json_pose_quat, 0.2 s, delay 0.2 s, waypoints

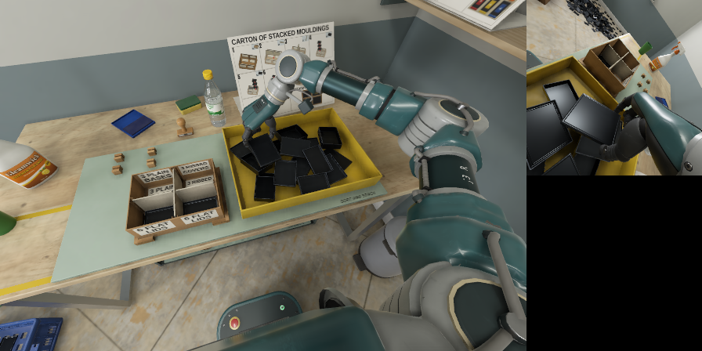R 555 -125 123, 9 -4 -99, -15 99 -6, 44, tips 15 6 124, 15 85 125, 6 45 62, -10 43 56, -22 42 51. Base. Camera 123 -23 577, 55 -15 -83, -26 -97 0
{"arm": {"position": [0.555, -0.125, 0.123], "rotation": [0.044, -0.074, 0.996, -0.025], "gripper": 0.044, "thumb": [0.015, 0.006, 0.124], "index": [0.015, 0.085, 0.125], "middle": [0.006, 0.045, 0.062], "ring": [-0.010, 0.043, 0.056], "little": [-0.022, 0.042, 0.051]}, "base": [0.000, 0.000, 0.000]}

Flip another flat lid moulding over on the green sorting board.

{"arm": {"position": [0.580, -0.118, 0.130], "rotation": [0.052, 0.143, 0.983, -0.104], "gripper": 0.028, "thumb": [0.016, 0.019, 0.124], "index": [0.016, 0.073, 0.125], "ring": [-0.010, 0.043, 0.055]}}
